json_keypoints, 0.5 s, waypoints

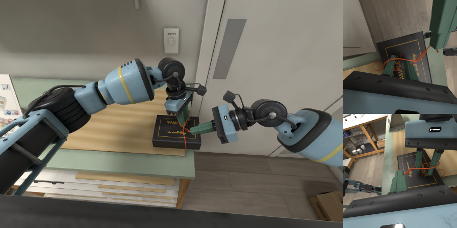R 416 -55 1023, 0 87 -50, 100 0 1, 0. L 491 -26 984, -14 -28 -95, -89 46 0, 26. Base. Head 4 47. Camera 157 5 1380, 68 5 -73, 7 -100 0
{"right": {"points": [416.1, -159.5, 1082.9, 406.0, -55.4, 1023.4, 426.0, -55.3, 1023.5]}, "left": {"points": [508.1, 7.1, 1097.8, 470.4, -15.5, 983.9, 511.3, -36.6, 983.8]}, "base": [0.0, 0.0, 0.000], "head": [0.068, 0.822]}

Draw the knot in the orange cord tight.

{"right": {"points": [416.1, -159.9, 1082.7, 406.1, -55.7, 1023.1, 426.1, -55.6, 1023.2]}, "left": {"points": [507.9, 7.7, 1092.9, 470.0, -14.7, 978.9, 510.8, -36.0, 978.9]}, "base": [0.0, 0.2, 0.000]}
